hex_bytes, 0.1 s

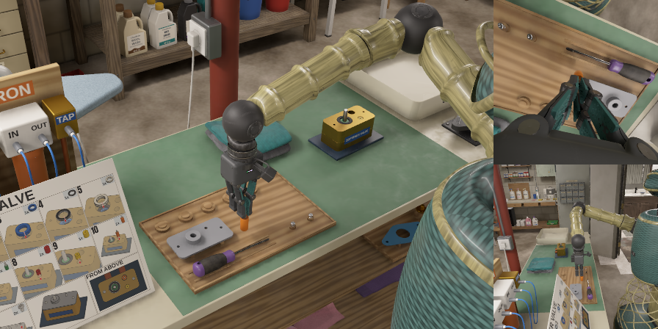R 10 948 1105, 0 100 0, -79 0 -61, 5. Base. Camera 1043, 2 60 80, 100 -3 0

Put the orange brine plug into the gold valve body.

7FC7FE7C3800800800FF3800800800
